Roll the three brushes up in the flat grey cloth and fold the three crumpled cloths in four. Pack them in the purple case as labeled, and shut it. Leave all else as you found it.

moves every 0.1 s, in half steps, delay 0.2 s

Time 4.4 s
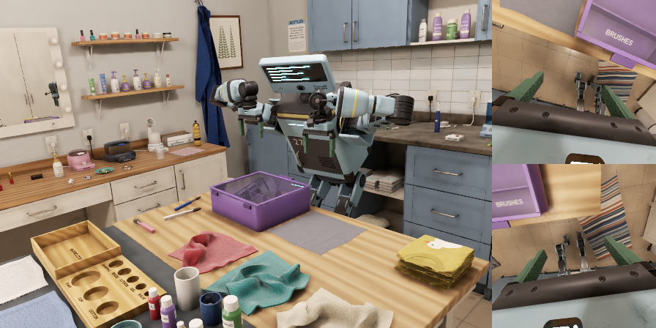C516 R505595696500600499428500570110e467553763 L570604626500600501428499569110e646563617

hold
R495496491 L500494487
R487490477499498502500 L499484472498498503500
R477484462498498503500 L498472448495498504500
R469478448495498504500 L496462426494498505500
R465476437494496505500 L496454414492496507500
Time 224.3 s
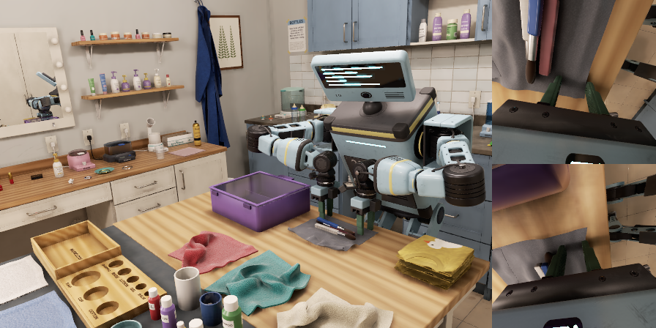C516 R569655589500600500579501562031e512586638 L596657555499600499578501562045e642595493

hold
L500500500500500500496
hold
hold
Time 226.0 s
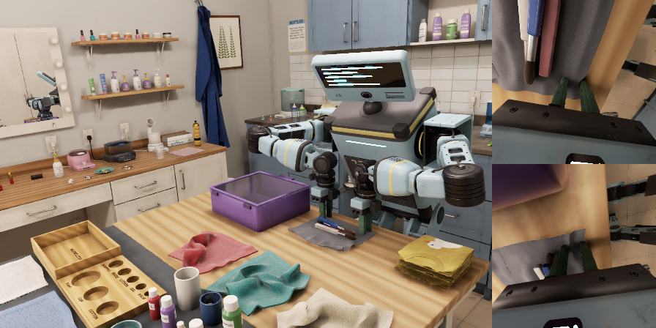C516 R570656589500600500578500562024e512587638 L596657555500600499578501562023e642595493

R500506500500500500494 L498504499500500500494
hold
R497504500500500500496 L498504499499500502496
L501506498
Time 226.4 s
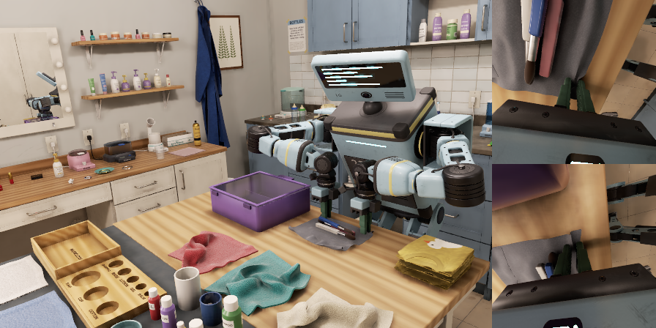C516 R570656589499600500578501562012e512587637 L596657555500600500578500562012e642595493

L501506498500500500495
R499506502
hold
L500504497
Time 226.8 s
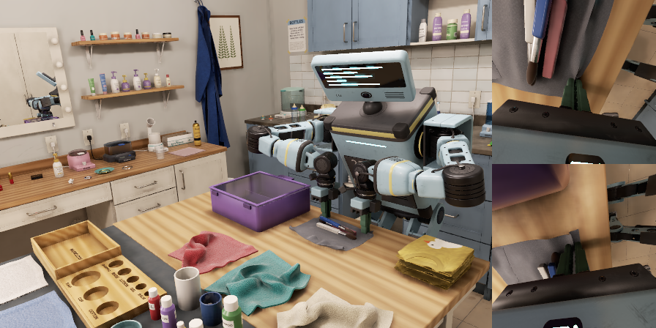C516 R570656589499600499578501562007e512587638 L596657555499600499578501562002e642595493

hold
hold
L501506498
hold
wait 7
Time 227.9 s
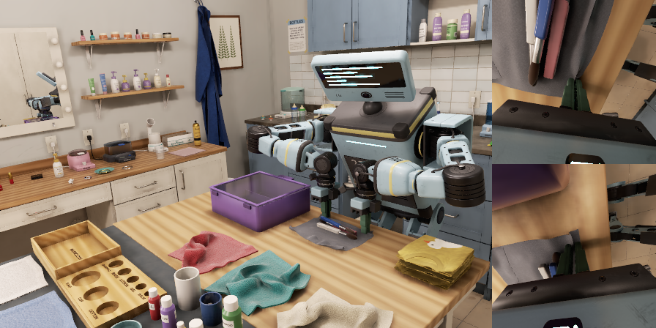C516 R570656589499600499578501562007e512587638 L596657555499600499578501562002e642595493

hold
hold
hold
hold
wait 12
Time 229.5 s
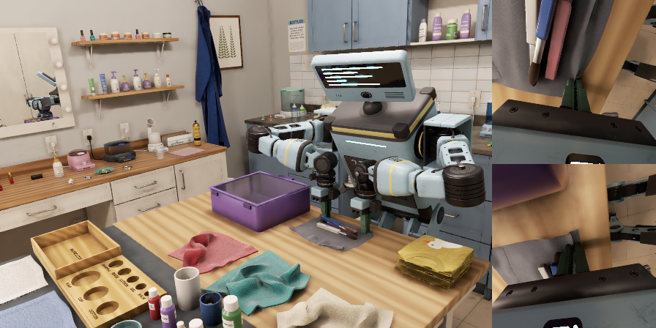C516 R570656589499600499578501562007e512587638 L596657555499600499578501562002e642595493

hold
hold
hold
hold
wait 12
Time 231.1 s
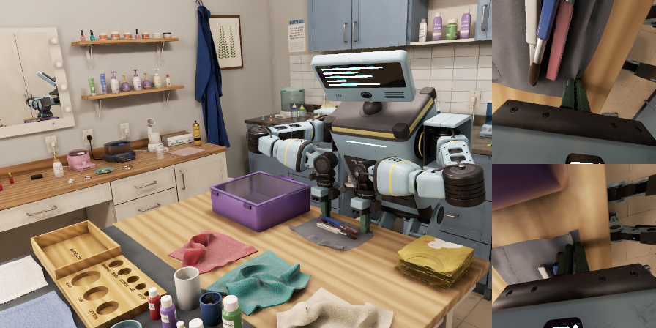C516 R570656589499600499578501562007e512587638 L596657555499600499578501562002e642595493

hold
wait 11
R497502500 L500504497
R497500500 L500500497
R498496499501500498495 L500498497
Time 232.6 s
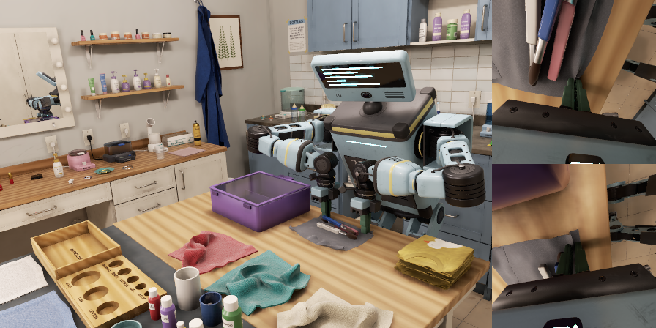C516 R570656589499600499578501562006e512587638 L596657555499600499578501562002e642595493

R500490500 L498494499501500498500
R498488499 L498492499
R498488499 L498492499
R497488498 L498492499
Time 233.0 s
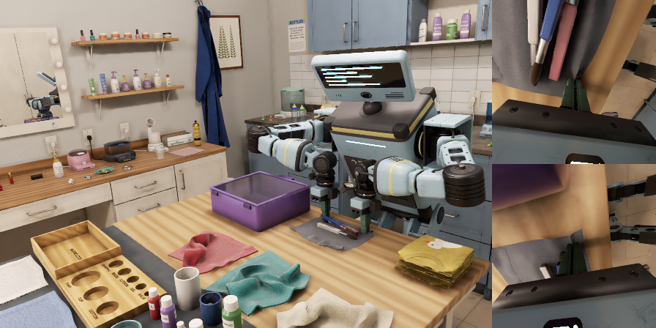C516 R569655589500600500578500562002e511586638 L596657555500600500578500562002e642595493

R497490498 L498492499
R497490498 L498492499
R497490498 L497492498
R497488498 L497492498
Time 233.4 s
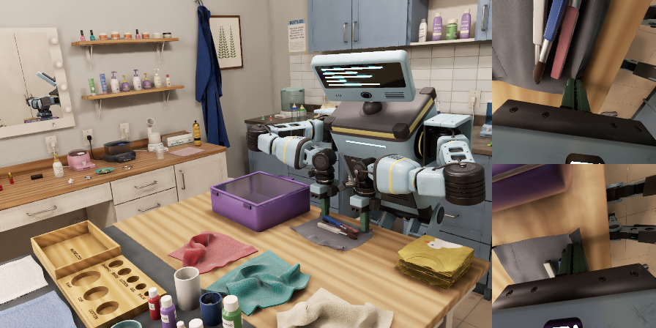C516 R569653588500600500578500562002e511584639 L596655554500600500578500562002e642594493

R497490498 L497494498
R497492498 L498494499
R498494499 L498496499
hold
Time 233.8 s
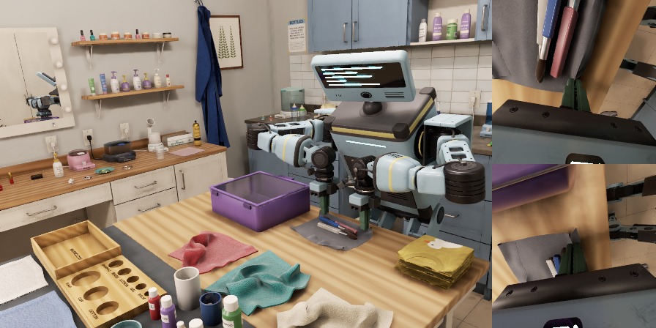C516 R568651588500600500578500562002e511583639 L595653554500600500578500562002e642593493

hold
hold
hold
R498498499 L498496499
R497496498 L497492498
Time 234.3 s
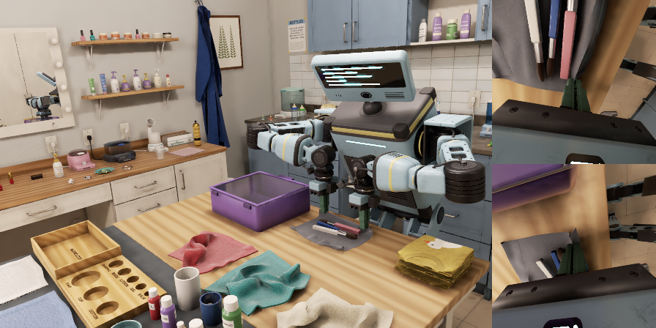C516 R568650587500600500578500562002e511583639 L595653554500600500578500562002e642593493

R495494496 L497490498
R495492496 L495490496
R495490494 L494488495
R495490494 L494488495
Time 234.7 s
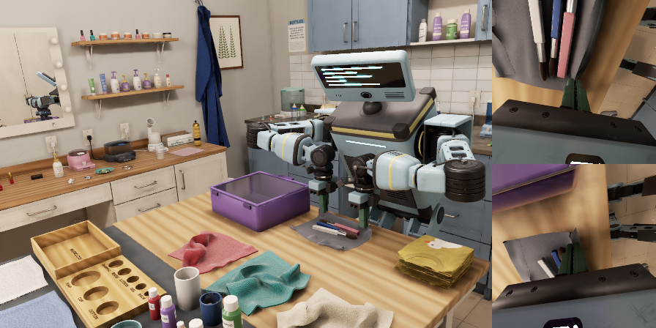C516 R567649587500600500578500562002e511583639 L594651553500600500578500562002e642592493

R492492494 L494488495
R492494494 L492490494
R491494493 L491492493
R491494493 L492492491
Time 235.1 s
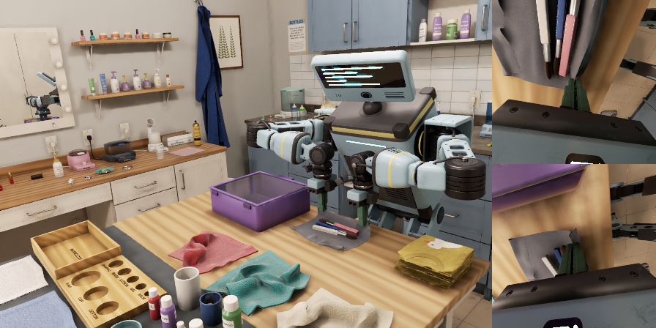C516 R566647586500600500578500562002e511582639 L593649552500600500578500562002e642590493

R489494491 L492492491
R489496491 L489494491
R492498494 L491496493
R494498495 L494496495
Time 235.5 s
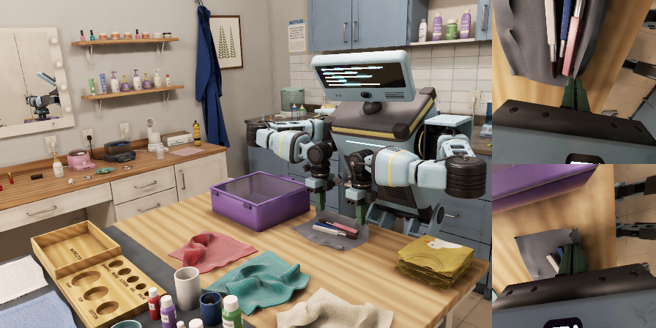C516 R564646584500600500578500562002e511581640 L591647551500600500578500562002e642590493

hold
hold
hold
R497500498504500498500 L497500498501500498500
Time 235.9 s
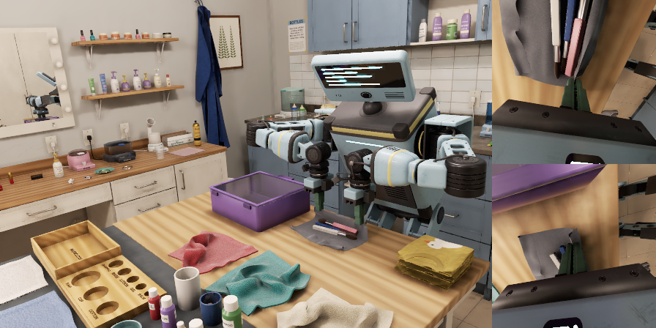C516 R563645583500600500578500562002e511581640 L590646550500600500578500562002e642589493

R494502495505500496500 L494500495502500497500
R491502493505500494500 L492502494504500495500
R487502490505500494500 L491502493505500494500
R487502490506500492500 L486502492506500492500
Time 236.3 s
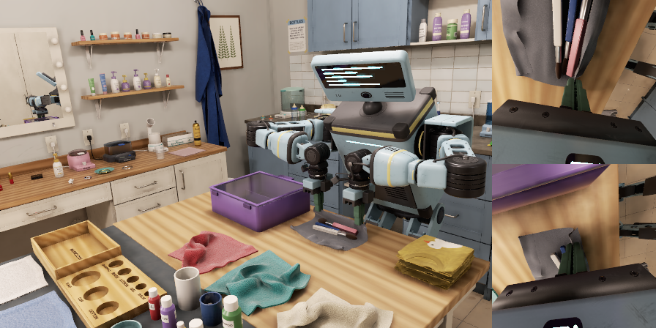C516 R561645582502600503578496562002e511582640 L589646549502600502578497562002e642589493

R487502487506500492500 L487502490506500492500
R486502489506500492500e500500500 L487502490506500492500
R487504490507500491500 L487504490507500491500
R489506491509500489500 L489506491509500489500
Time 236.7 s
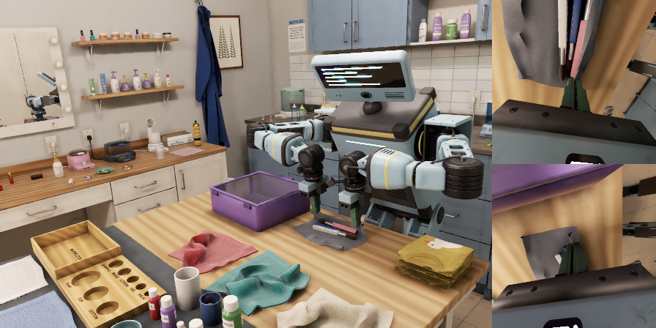C516 R558646580508599507578489562002e511583640 L586647547508599506578490562002e640590493

R489508491510500487500 L491510493509500489500
R489508491509500489500 L489508491509500489500
R491510493509500489500 L489510491510500487500
R492510491510500487500 L491510493510500487500
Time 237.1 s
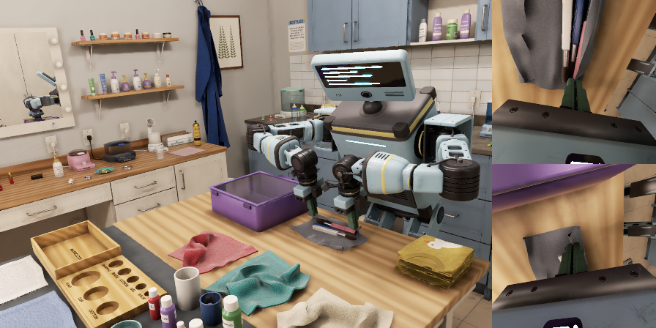C516 R556647578516598513577479561002e511584639 L584648545515598512577481561002e639591494

R492510491510500487500 L491510493510500487500
R492510494509500489500 L492510494509500489500
R495506496506500492500 L495508496506500492500e493498502
R497502498 L497504498e497496500
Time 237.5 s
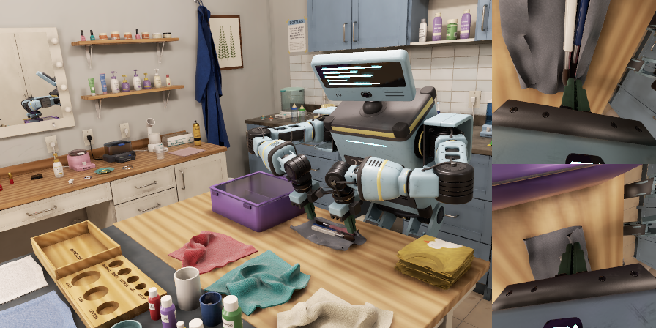C516 R554650576526594520574467559002e512589637 L581651544525595520574468559002e635594496

hold
R500500500 L500500500
hold
hold
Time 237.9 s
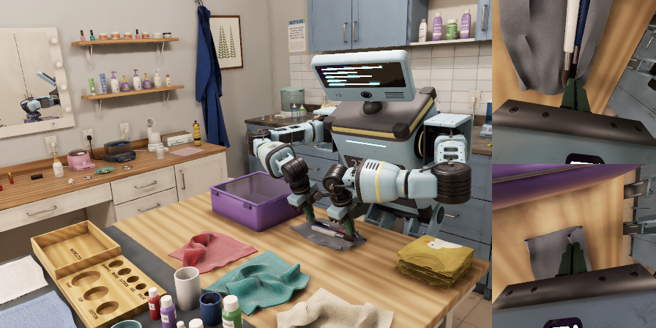C516 R554650576527594522574466558002e512590636 L581651543527594521574466559002e635594496

R500500500500500500513 L500500500500500500512
hold
hold
hold
hold
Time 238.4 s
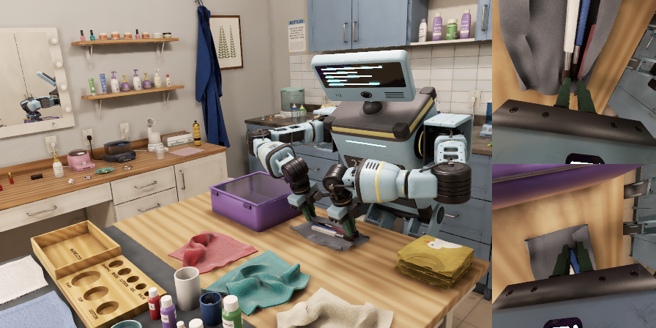C516 R554650576527594522574466558015e512589636 L581651543527594521574466559014e635594496

hold
hold
R495498496499500502503 L495498496499500502503
R489496491496500505505 L489496491498500503506
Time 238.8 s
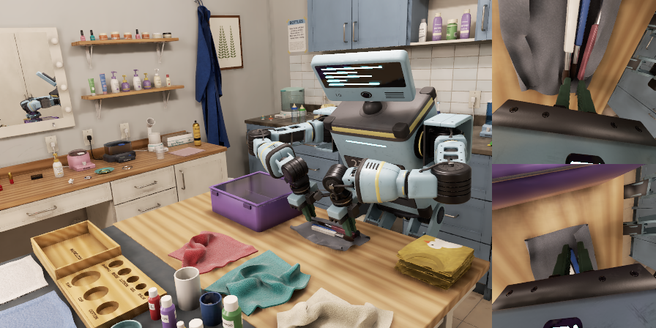C516 R554650576527594522574466558015e512589636 L581651543527594521574466559014e635594496

R483496487494500508500 L483496487495500509500
R476496482491500511500 L478496483493500512500
R473498479490500513500 L476498479490500513500
R473500479489500514500 L474500478490500513500
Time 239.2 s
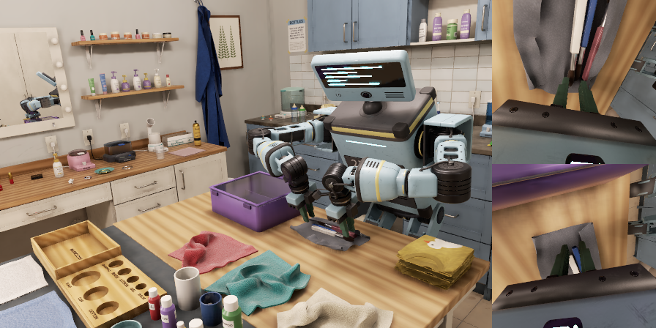C516 R551649574523596518575471559020e512589636 L578650541522596518575471559020e635593496

R476502479488500516500 L473502479488500516500
R477500477488500516497 L474500478487500517500
R485496481489500514500 L484496478489500514500
R493492482491500511497 L494490478493500509503
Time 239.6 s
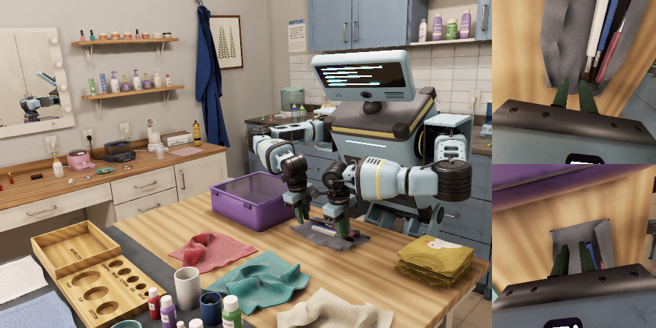C516 R545649569512599510577484561020e512586636 L573651536512599510578484561020e635592496

R503490482494500508500 L503486477494500508500
R508488483495500506497e506482489 L507484478495500506500
R509486482495500506500 L507482478495500506500
R509486482495500506500 L507482478494500505500e522482492
